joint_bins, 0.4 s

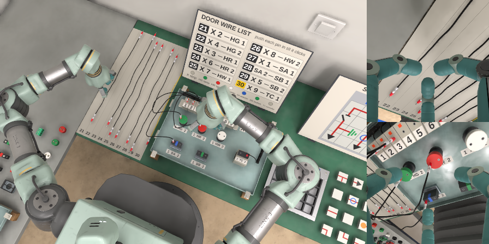R joints 89 24 -86 100 -119 103 13, 484 -37 168, -2 16 -99, -86 -50 -6, 76, tips 0 -46 147, 40 23 146, -40 23 146. L joints 68 60 -74 95 -134 105 -22, 486 390 57, 0 0 -100, 92 -38 0, 18, tips 0 17 132, 15 -9 132, -15 -8 132. Torso joints 383. Base. Camera 191 -98 1196, 24 11 -96, 41 -91 0

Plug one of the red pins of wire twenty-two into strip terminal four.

131 133 138 130 132 134 123 140 128 128 129 128 128 128 128 128 128 127 126 119 123 133 114 76 33 128 128 128 128 128 128 128 128 128 132 128 128 128
